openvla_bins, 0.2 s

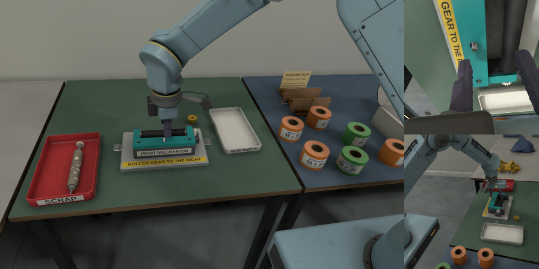R -85 -9 654, -6 76 65, -25 -64 73, 43. Camera 510, 7 -77 -64

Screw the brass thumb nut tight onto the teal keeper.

140 112 144 129 99 103 152
